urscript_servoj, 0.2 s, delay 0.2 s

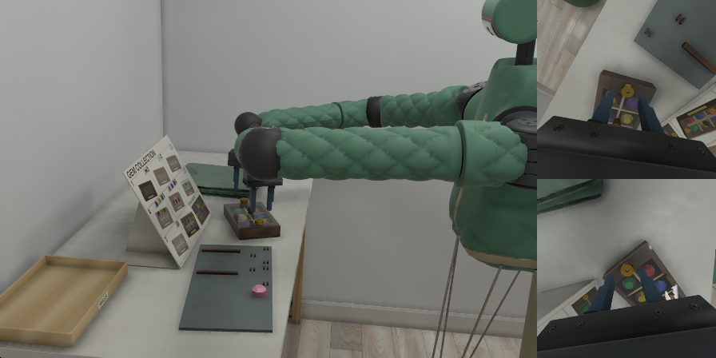R joints 64 62 -69 101 -104 88 131, 772 -439 96, 4 -1 -100, -100 6 -4, 43. L joints 88 4 -100 90 -95 77 -156, 692 -258 99, 3 -3 -100, 90 44 2, 41. Torso joints 688. Base. Camera 477 1511 758, 10 -95 -30, -99 -12 3
servoj([1.1172, 1.0841, -1.2108, 1.7685, -1.8227, 1.5308, 2.2794]) # right
rq_move(155) # right
servoj([1.5307, 0.0655, -1.7530, 1.5780, -1.6553, 1.3506, -2.7231]) # left
rq_move(160) # left
set_torso([0.688])
set_base([0.000, 0.000, 0.0000])

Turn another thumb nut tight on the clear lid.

servoj([1.1339, 1.2098, -1.1770, 1.8889, -1.8943, 1.4548, 2.2859]) # right
rq_move(116) # right
servoj([1.5941, 0.1367, -1.7285, 1.7959, -1.7859, 1.2926, -2.5498]) # left
rq_move(116) # left
set_base([0.000, 0.000, 0.0001])
